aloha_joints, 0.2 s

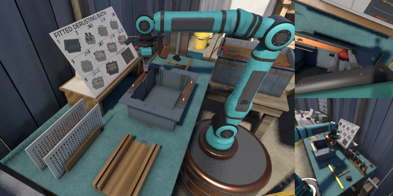R joints -26 -9 101 0 88 168, 511 218 154, 0 0 -100, 61 -79 0, 27. Base. Camera 84 910 639, 39 -65 -65, -86 -52 0
[-0.452, -0.162, 1.769, -0.002, 1.532, 2.934, 0.24, 0.000, 0.000, 0.000]

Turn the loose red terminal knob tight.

[-0.452, -0.162, 1.767, -0.002, 1.534, 2.933, 0.33, 0.000, 0.000, 0.000]
